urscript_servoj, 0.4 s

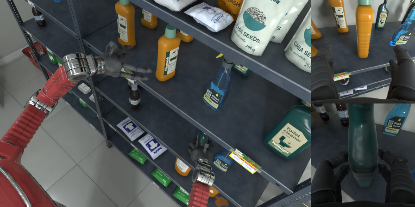R joints 36 16 -32 72 -136 35 -105, 731 -96 112, 76 48 -45, 53 -85 0, 37, tips 18 -26 146, 18 27 146, -18 27 147, -18 -26 146. L joints 62 39 -24 117 -136 85 -61, 612 227 528, 90 -24 -36, -26 -97 0, 126, tips 19 74 147, 18 -74 147, -18 -74 147, -18 74 147. Torso joints 624. Camera 158 -231 1151, 47 36 -81, 66 -75 5
servoj([0.6331, 0.2807, -0.5543, 1.2615, -2.3793, 0.6053, -1.8289]) # right
rq_move(179) # right
set_thumb([0.018, -0.026, 0.146]) # right
set_index([0.018, 0.027, 0.146]) # right
set_middle([-0.018, 0.027, 0.147]) # right
set_ring([-0.018, -0.026, 0.146]) # right
servoj([1.0878, 0.6847, -0.4105, 2.0503, -2.3765, 1.4764, -1.0681]) # left
rq_move(0) # left
set_thumb([0.019, 0.074, 0.147]) # left
set_index([0.018, -0.074, 0.147]) # left
set_middle([-0.018, -0.074, 0.147]) # left
set_ring([-0.018, 0.074, 0.147]) # left
set_torso([0.624])

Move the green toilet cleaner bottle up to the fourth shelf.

servoj([0.5447, 0.3559, -0.5214, 1.4580, -2.4270, 0.6731, -1.7445]) # right
rq_move(210) # right
set_thumb([0.018, -0.012, 0.142]) # right
set_index([0.018, 0.005, 0.139]) # right
set_middle([-0.018, 0.005, 0.139]) # right
set_ring([-0.018, -0.005, 0.139]) # right
servoj([1.0876, 0.6852, -0.4101, 2.0531, -2.3765, 1.4779, -1.0666]) # left
set_thumb([0.019, 0.073, 0.147]) # left
